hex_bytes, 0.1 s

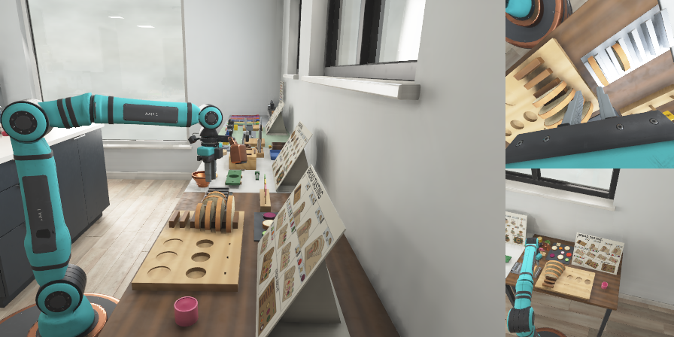R -152 376 1195, 0 100 0, 35 0 94, 26. Base. Camera 520, 0 27 96, 100 -1 0

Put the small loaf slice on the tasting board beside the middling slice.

7FD84583B7FA7F471BC38800800800
